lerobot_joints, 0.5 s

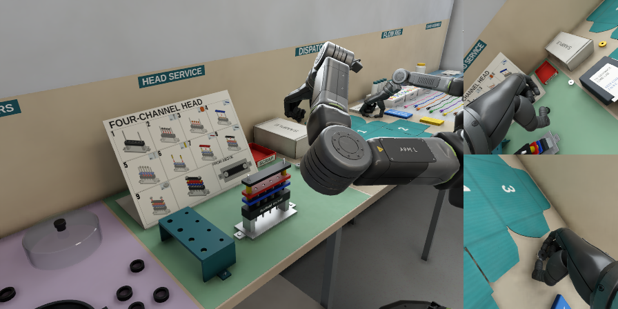R joints 86 60 -75 58 101 -59 -32, 621 -473 847, 0 0 -100, 91 42 0, 12, tips 17 27 106, 18 65 108, 6 43 73, -10 40 65, -21 39 59. L joints 121 69 -80 120 88 -85 43, 443 267 1054, 0 0 -100, -99 17 0, 16, tips 17 -25 106, 17 -69 107, 6 -43 74, -10 -41 66, -22 -39 60. Torso joints 198. Base. Camera -113 986 1390, 70 -57 -43, -64 -76 -4
{"right_j1.pos": 86.4, "right_j2.pos": 59.8, "right_j3.pos": -74.5, "right_j4.pos": 58.3, "right_j5.pos": 100.7, "right_j6.pos": -58.9, "right_j7.pos": -32.3, "right_grip.pos": 13, "right_thumb_x.pos": 17.2, "right_thumb_y.pos": 26.8, "right_thumb_z.pos": 106.4, "right_index_x.pos": 17.6, "right_index_y.pos": 64.6, "right_index_z.pos": 107.6, "right_middle_x.pos": 6.4, "right_middle_y.pos": 43.4, "right_middle_z.pos": 73.2, "right_ring_x.pos": -9.8, "right_ring_y.pos": 40.2, "right_ring_z.pos": 65.2, "right_little_x.pos": -21.4, "right_little_y.pos": 39.1, "right_little_z.pos": 59.0, "left_j1.pos": 121.1, "left_j2.pos": 69.1, "left_j3.pos": -79.8, "left_j4.pos": 120.4, "left_j5.pos": 88.1, "left_j6.pos": -85.5, "left_j7.pos": 42.9, "left_grip.pos": 17, "left_thumb_x.pos": 16.9, "left_thumb_y.pos": -25.1, "left_thumb_z.pos": 106.3, "left_index_x.pos": 17.3, "left_index_y.pos": -69.0, "left_index_z.pos": 107.5, "left_middle_x.pos": 6.4, "left_middle_y.pos": -43.3, "left_middle_z.pos": 73.8, "left_ring_x.pos": -10.1, "left_ring_y.pos": -40.6, "left_ring_z.pos": 66.3, "left_little_x.pos": -21.8, "left_little_y.pos": -38.6, "left_little_z.pos": 59.8, "t1.pos": 197.6, "forward.pos": 0.0, "left.pos": 0.0, "turn_left.pos": 0.0}

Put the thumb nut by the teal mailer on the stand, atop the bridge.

{"right_j1.pos": 86.4, "right_j2.pos": 59.8, "right_j3.pos": -74.5, "right_j4.pos": 58.3, "right_j5.pos": 100.7, "right_j6.pos": -58.9, "right_j7.pos": -32.3, "right_grip.pos": 0, "right_thumb_x.pos": 17.2, "right_thumb_y.pos": 32.8, "right_thumb_z.pos": 104.9, "right_index_x.pos": 18.8, "right_index_y.pos": 57.1, "right_index_z.pos": 105.3, "right_middle_x.pos": 6.5, "right_middle_y.pos": 43.4, "right_middle_z.pos": 67.3, "right_ring_x.pos": -9.7, "right_ring_y.pos": 40.2, "right_ring_z.pos": 59.4, "right_little_x.pos": -20.3, "right_little_y.pos": 40.1, "right_little_z.pos": 55.0, "left_j1.pos": 121.1, "left_j2.pos": 69.1, "left_j3.pos": -79.8, "left_j4.pos": 120.4, "left_j5.pos": 88.1, "left_j6.pos": -85.5, "left_j7.pos": 42.9, "left_grip.pos": 17, "left_thumb_x.pos": 16.8, "left_thumb_y.pos": -25.4, "left_thumb_z.pos": 106.0, "left_index_x.pos": 17.3, "left_index_y.pos": -69.2, "left_index_z.pos": 107.5, "left_middle_x.pos": 6.4, "left_middle_y.pos": -43.3, "left_middle_z.pos": 73.9, "left_ring_x.pos": -10.1, "left_ring_y.pos": -40.6, "left_ring_z.pos": 66.4, "left_little_x.pos": -21.5, "left_little_y.pos": -38.6, "left_little_z.pos": 59.8, "t1.pos": 197.7, "forward.pos": 0.0, "left.pos": 0.2, "turn_left.pos": 0.0}
